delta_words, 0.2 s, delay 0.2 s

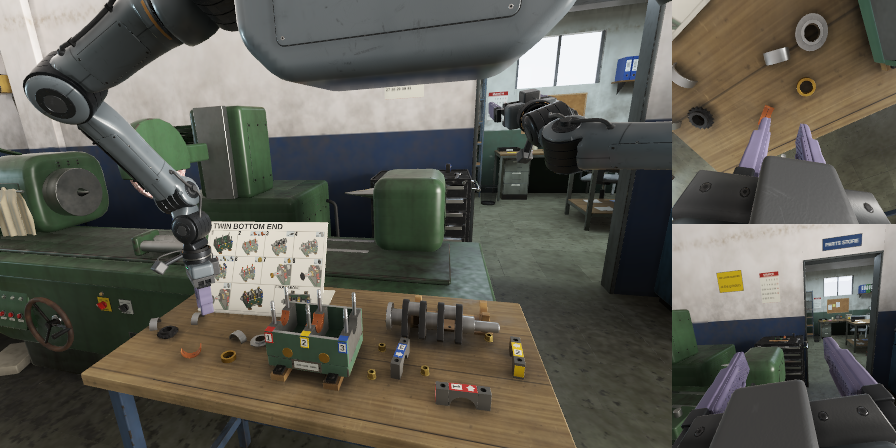R 431 -19 889, 15 -21 97, 98 -11 -18, 94. L -354 423 795, -1 100 0, 54 0 -84, 34. Base. Camera 1370, -1 28 96, 100 5 0

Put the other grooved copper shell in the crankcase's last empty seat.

R right 0 L left 55 down 66 cw 11 B500500500
